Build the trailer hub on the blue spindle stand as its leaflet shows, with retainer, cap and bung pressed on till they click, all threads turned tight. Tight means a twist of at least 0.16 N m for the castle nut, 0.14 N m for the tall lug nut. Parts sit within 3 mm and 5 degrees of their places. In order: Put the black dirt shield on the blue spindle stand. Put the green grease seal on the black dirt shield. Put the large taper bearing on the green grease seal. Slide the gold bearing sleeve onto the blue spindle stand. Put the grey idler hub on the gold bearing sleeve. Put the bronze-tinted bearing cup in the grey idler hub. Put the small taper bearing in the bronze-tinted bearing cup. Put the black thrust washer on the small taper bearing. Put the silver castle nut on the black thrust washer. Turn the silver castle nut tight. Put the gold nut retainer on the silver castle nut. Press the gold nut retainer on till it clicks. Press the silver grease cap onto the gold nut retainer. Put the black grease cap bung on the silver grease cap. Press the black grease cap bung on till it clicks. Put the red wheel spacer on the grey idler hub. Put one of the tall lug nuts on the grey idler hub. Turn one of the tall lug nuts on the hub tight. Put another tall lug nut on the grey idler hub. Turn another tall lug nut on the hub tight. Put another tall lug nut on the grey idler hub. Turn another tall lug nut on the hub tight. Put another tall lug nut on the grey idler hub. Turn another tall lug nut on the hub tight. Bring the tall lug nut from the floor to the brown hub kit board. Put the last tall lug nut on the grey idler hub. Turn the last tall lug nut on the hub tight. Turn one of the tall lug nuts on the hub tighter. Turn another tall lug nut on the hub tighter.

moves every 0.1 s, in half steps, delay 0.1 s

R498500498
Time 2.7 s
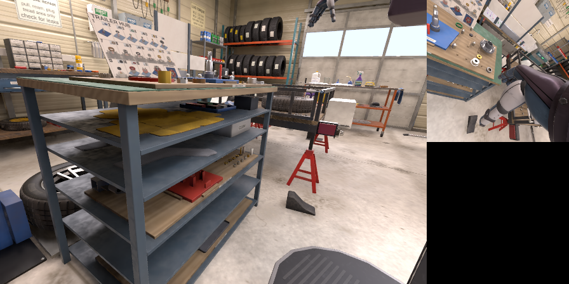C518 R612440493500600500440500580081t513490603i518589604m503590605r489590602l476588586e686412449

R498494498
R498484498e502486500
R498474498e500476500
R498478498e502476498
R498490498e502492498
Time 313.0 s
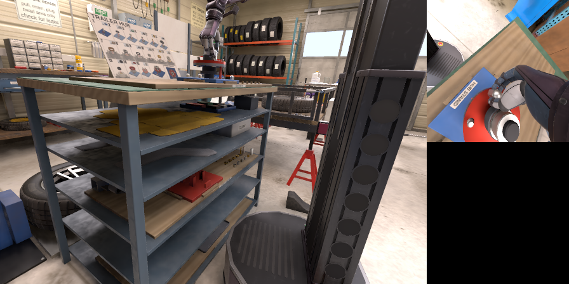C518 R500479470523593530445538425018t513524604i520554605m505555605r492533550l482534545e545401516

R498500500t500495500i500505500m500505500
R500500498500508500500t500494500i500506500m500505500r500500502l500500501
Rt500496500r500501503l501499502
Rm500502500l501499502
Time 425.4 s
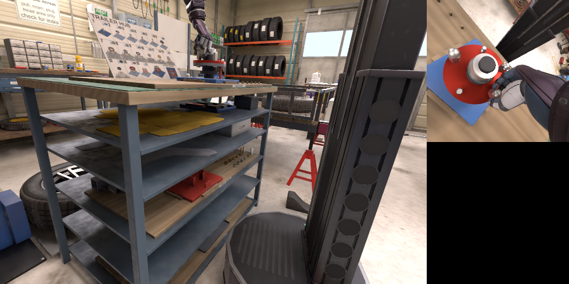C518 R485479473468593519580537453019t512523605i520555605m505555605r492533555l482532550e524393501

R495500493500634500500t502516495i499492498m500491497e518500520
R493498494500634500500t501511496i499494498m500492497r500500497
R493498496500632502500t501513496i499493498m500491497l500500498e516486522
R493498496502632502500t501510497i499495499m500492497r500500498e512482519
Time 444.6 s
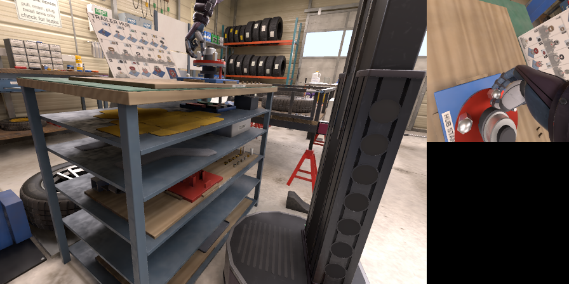C518 R484480473537593497407537507015t508525604i520552604m505553604r492535547l482535543e532393510

R501498496502586500500t504496501i500503500m500505501
R501500496502540500500t505495501i500505500m500507501
Rt504494500i500507500m500507500r500500503l501499503
R502500500t502496500i500505501m500504500r500499503
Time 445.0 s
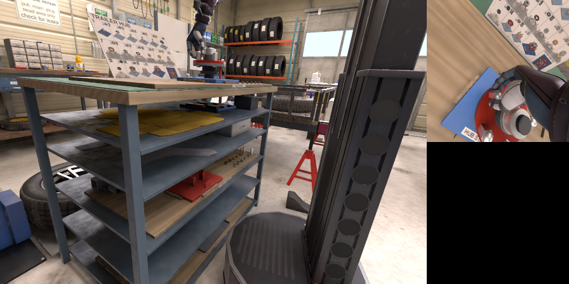C518 R484480473531593480421537550025t510520604i520557605m505559605r492534548l482534544e533396509

Rr500500505
Ri500501500r500500504l500500501
R501496496t501500500i500501500l500500501
R501478496r500500502l500500501
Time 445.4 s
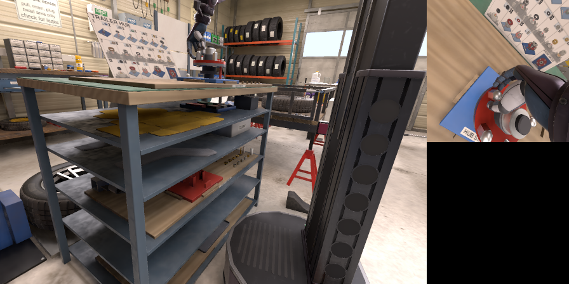C518 R484480473531593480421537550031t512517604i520561605m505562605r492534554l482533547e533396509

R500458498l500500501
R500438498l500500501
R502432498l500500501e504458517
R503434497l500500501e503458515
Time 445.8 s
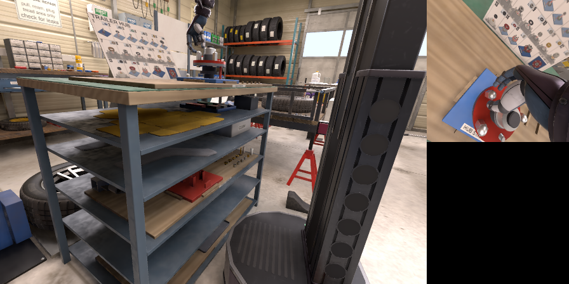C518 R484472473531593480421537550031t513517604i520561605m505562605r492534555l482533548e534393511

R500448498l500500502
R500468498
hold
hold
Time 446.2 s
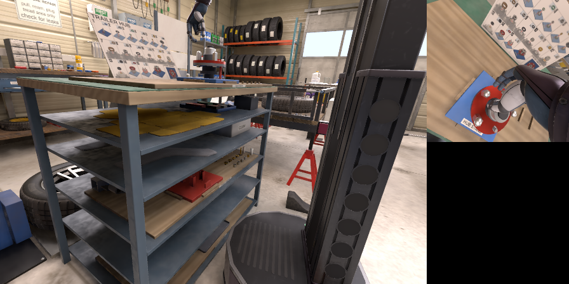C518 R484463473531593480421537550031t513517604i520561605m505562605r492534555l482533550e534387513

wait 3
R501498496
Re502504502
Re503506505
R502498498e503510505
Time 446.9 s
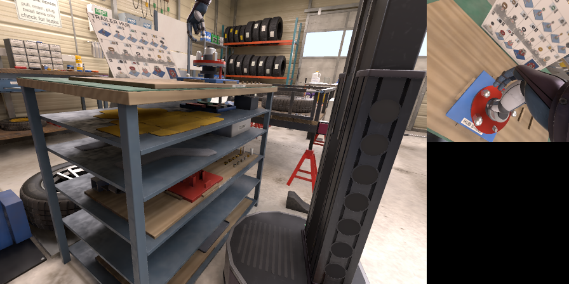C518 R484463473531593480421537550031t513517604i520561605m505562605r492534555l482533550e534387513

Re503510505
Re503512505
R500498498e503516505
Re505518507
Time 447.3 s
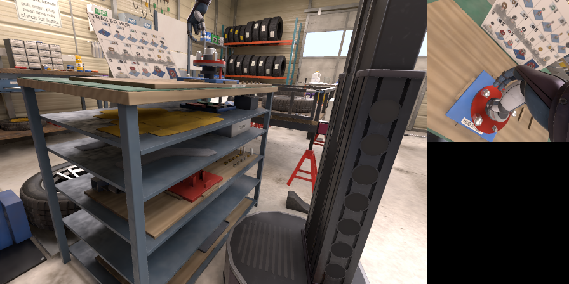C518 R484463473531593480421537550031t513517604i520561605m505562605r492534555l482533550e535389514

Re505520507
Re503520505
Re505520505
Re505518505
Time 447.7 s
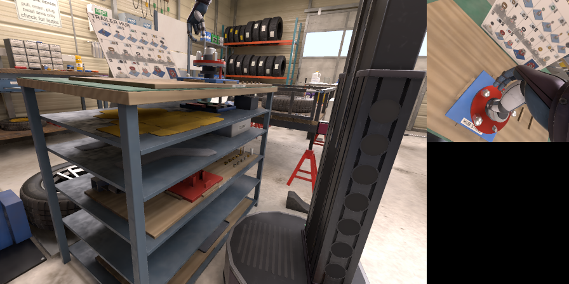C518 R484463473531593480421537550031t513517604i520561605m505562605r492534555l482533550e536393515

Re505522505
Re505524505
Re505522503
Re506518501
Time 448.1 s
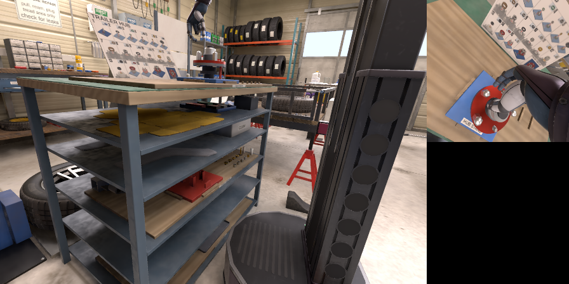C518 R484463473531593480421537550031t513517604i520561605m505562605r492534555l482533550e537397516

Re505520503
Re506524501
Re506526501
Re506526501
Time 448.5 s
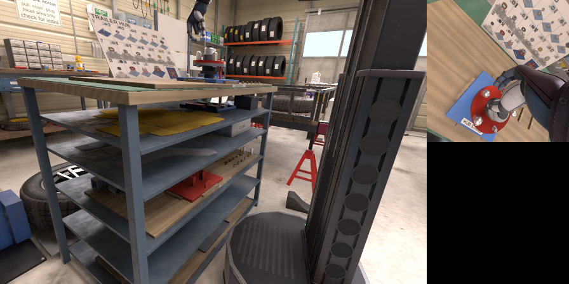C518 R484463473531593480421537550031t513517604i520561605m505562605r492534555l482533550e537400517

Re506524501
Re504520499
Re503516497
Re505510497
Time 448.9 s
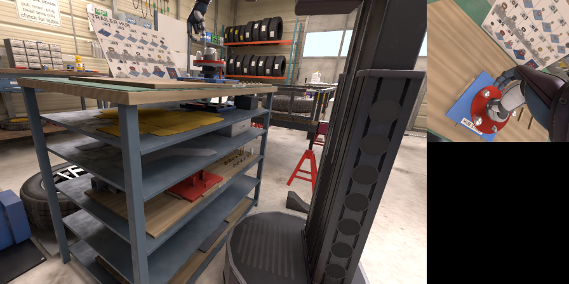C518 R484463473531593480421537550031t513517604i520561605m505562605r492534555l482533550e538405517

Re505506497
Re505504497
Re503504497
R501502496
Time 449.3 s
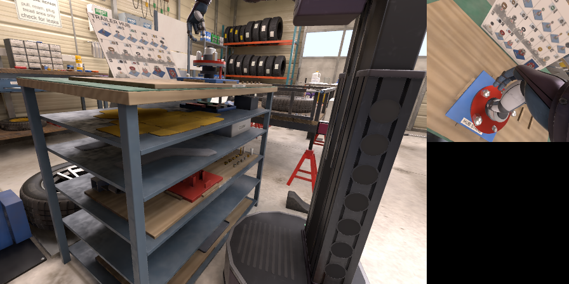C518 R484463473531593480421537550031t513517604i520561605m505562605r492534555l482533550e539406516

Re502504498
hold
hold
hold
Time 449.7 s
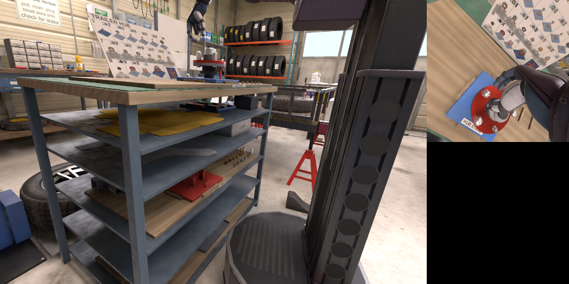C518 R484463473531593480421537550031t513517604i520561605m505562605r492534555l482533550e540407516

hold
R500502502500502500500i500499500
R495508522502502502500m500499500e511492504
R488516546503500505500e521486509
R480524575506500510500e527496516
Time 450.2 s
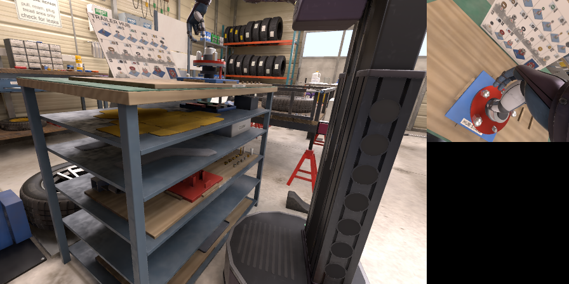C518 R483464474531593480422537550031t513517604i520561605m505561605r492534555l482533550e540407516

R475532595508500512500e533516526
R472538609509502514500e533528528
R472540611511500515500
R472538611511500515500
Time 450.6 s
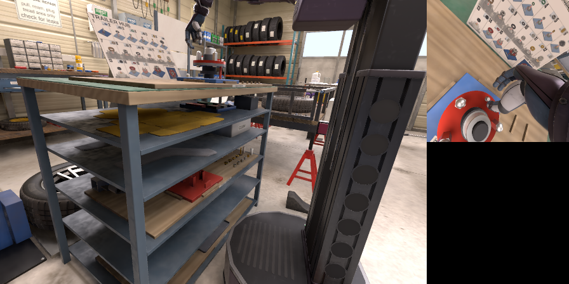C518 R479469491525596484420529552030t513517604i520560605m505561605r492534555l482533550e546408519

R471538608511500517500
R470538610509500516500
R470538610509500516500
R472538613511502515500e505526505
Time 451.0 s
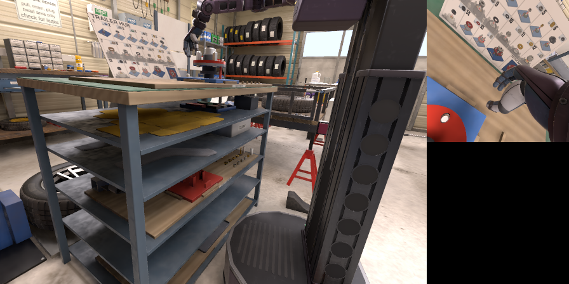C518 R473477512515598490417519553030t513517604i520560605m505561605r492534555l482533550e550415523

R472538611511502515500
R471538606511500515500
R472536602509500514500
R478528585508500512500
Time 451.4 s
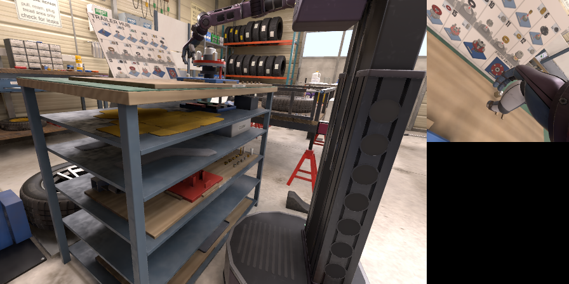C518 R467485534507600496416508554030t513517604i520560605m505561605r492534555l482533550e549420523

R483520560506502510500
R490510528505500507500
R496502509
hold
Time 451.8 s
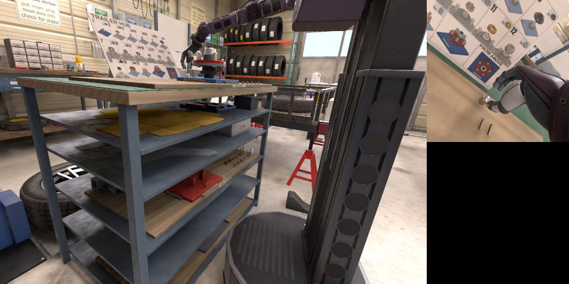C518 R464489547501600499416501555030t513517604i520560605m505561605r492534555l482533550e546426522

R502498498
hold
R502510498
R506530499
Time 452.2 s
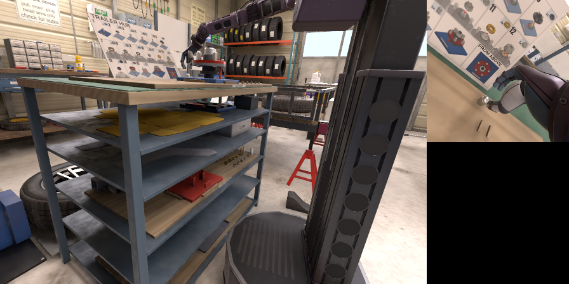C518 R464489548500600500416500554030t513517604i520560605m505561605r492534555l482533550e547426522

R508548502
R506556501
R502544498e489522494
R501524496502498500500e495508495
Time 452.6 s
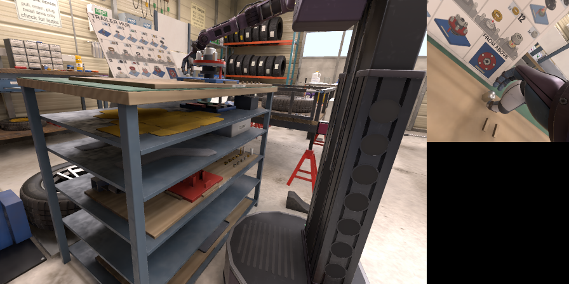C518 R464498548500600500416501554030t513517604i520560605m505561605r492534555l482533550e546430522

Re500500498
hold
Rt500505500i500495500m500496500
hold
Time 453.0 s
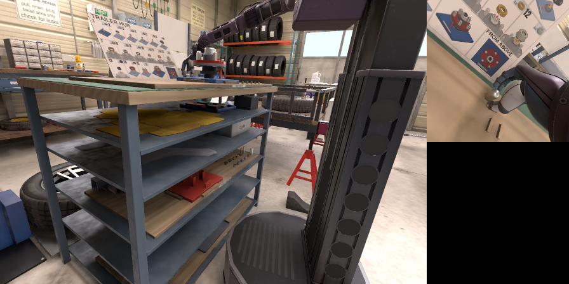C518 R464500548500600500416500554030t513518604i520560605m505561605r492534555l482533550e545431521

Ri500495500m500496500
Rt500504500i500495500m500496500
Rt500504500i500495500m500496500
Rt500504500i500494500m500496500
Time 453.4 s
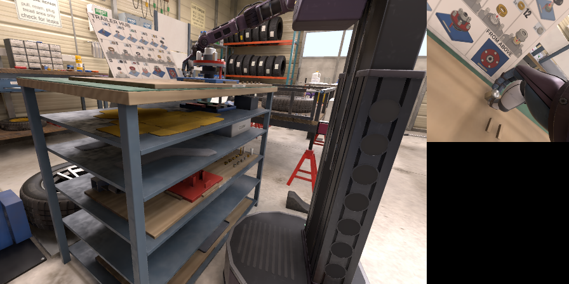C518 R464500548500600500416500554019t513523604i520554606m505555605r492534555l482533550e545431521

Rt500499500i500499499m500496500
Ri499500499m500496500
Rm500495500
Rt500506499i499497500m500500499
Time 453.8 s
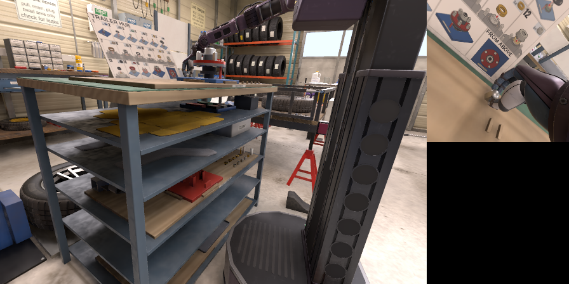C518 R464500548500600500416500554017t513522605i520553605m505551605r492534555l482533550e545431521

Rt501513497i499494499m500498498r500501498l501500498
Rt501511498r500500497
Ri499494498m500497499
Rt502509498i499492498r500500498l500500498
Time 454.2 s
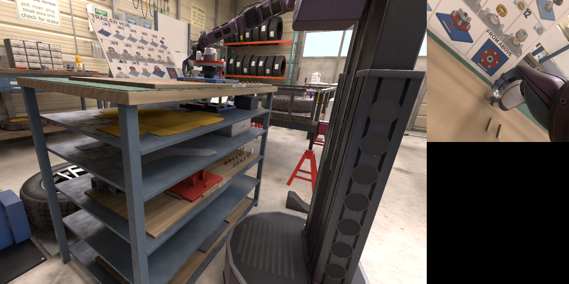C518 R464500548500600500416500554013t512525604i520552606m505550604r492534553l483533548e545431521

Rt502511497m499496499r500500498
Rr500500498l500500498
Rt502513496i499491497m500496499r500500498l501501498
Rm500497499r500500498
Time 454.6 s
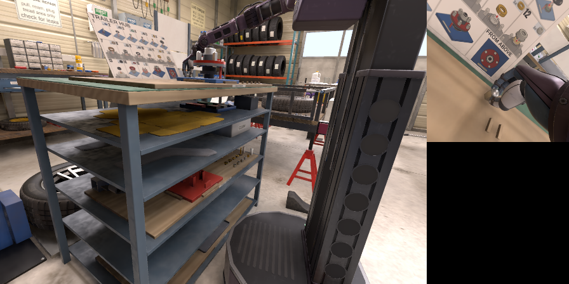C518 R464500548500600500416500554012t512526604i520552606m505548604r492534551l482533546e545431521

Ri498490497r499500498l500500498
hold
hold
Rt503512497r500501499l500501499
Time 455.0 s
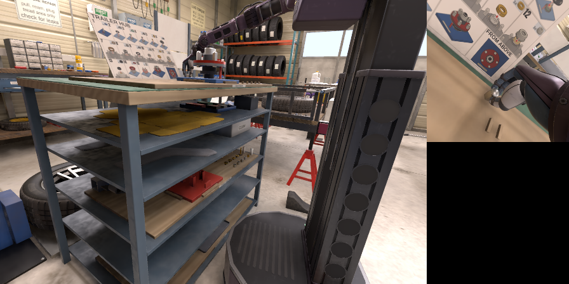C518 R464500548500600500416500554011t512526604i520552606m505548604r492533549l482533544e545431521

hold
hold
R502478498
R502458498
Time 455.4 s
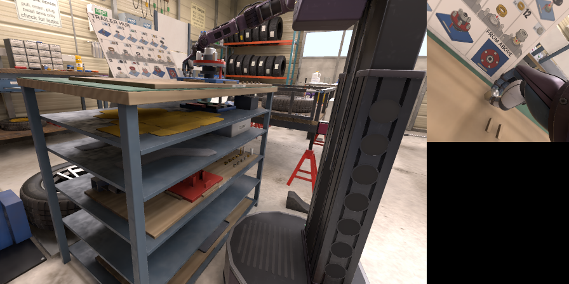C518 R464500548500600500416500554011t512526604i520552606m505548604r492534548l482534543e545431521

R500444498i498490496m500498499r500501499l500501499
R501448496
R501464496
hold
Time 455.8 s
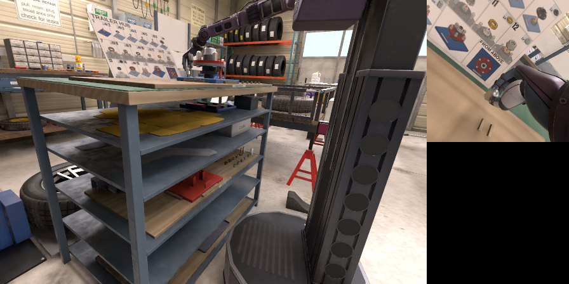C518 R464491548500600500416500554011t512526604i520552606m505548604r492535547l482535543e547427522

hold
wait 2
R503492497
R503482497e500480500
R500468498e498466500
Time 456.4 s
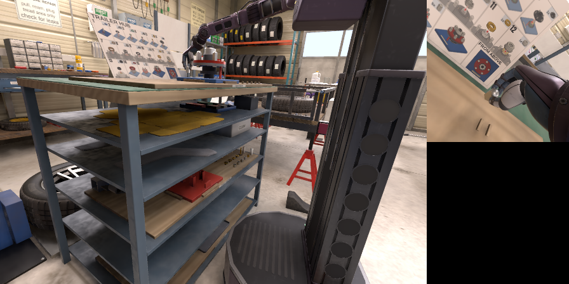C518 R464490548500600500416500554011t512526604i520552606m505548604r492535547l482535543e548426523

R500458498e498456500
R501450496e502456500
R503442497e503452503
R503444497e502450500
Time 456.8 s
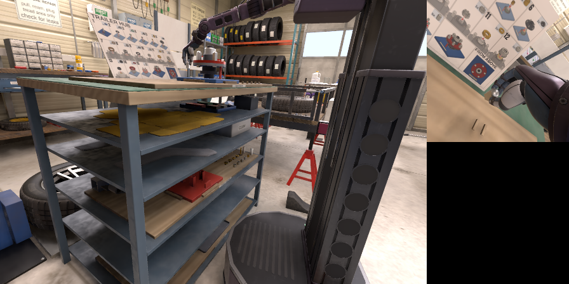C518 R464483548500600500416500554011t512526604i520552606m505548604r492535547l482535543e547419523

R502446498e502450500
R500450498e500452500
R500448498e500452500
R501448496e500450500
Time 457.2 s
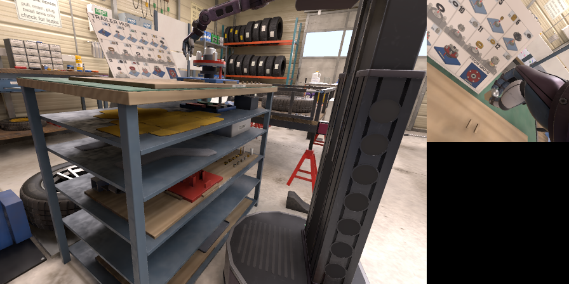C518 R464473548500600500416500554011t512526604i520552606m505548604r492535547l482535543e548409523

R501446496t504512496i498489496m500499500r500501500e502448500
R503448497e500450500
R503448497e502450500
R501448496e502452500
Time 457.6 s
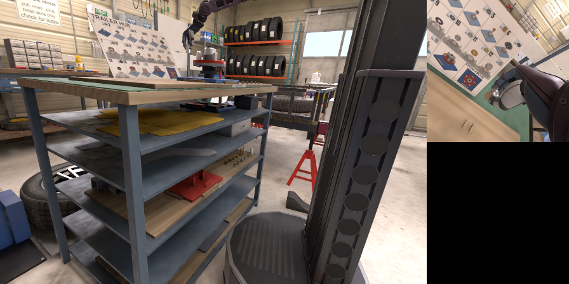C518 R464463548500600500416500554012t513526604i520552606m505548605r492536547l482535542e548399523

R500450498e500452500
R502450498e500452500
R503448497e502450500
R503450497e500454502
